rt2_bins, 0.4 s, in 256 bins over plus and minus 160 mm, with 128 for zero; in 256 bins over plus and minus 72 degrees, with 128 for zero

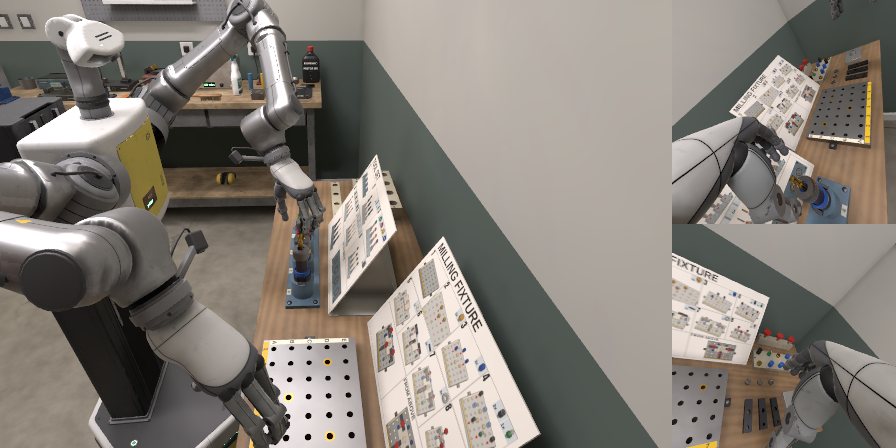R 412 -619 294, 0 0 -100, 81 -59 0, 104, tips 9 -10 133, 25 112 135, 7 113 135, -11 113 131. L 484 -131 236, 0 -1 -100, -71 70 -1, 62, tips 12 -11 134, 25 -90 135, 6 -90 135, -11 -90 131. Base. Camera 504 -904 735, 8 83 -55, 100 -10 0

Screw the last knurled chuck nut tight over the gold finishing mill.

0 128 128 128 128 128 128 0 128 128 128 128 128 128 128 128 128 128 128 128 81 130 161 128 128 150 104 128 127 128 128 128 128 128 128 128 128 128 128 128 128 128
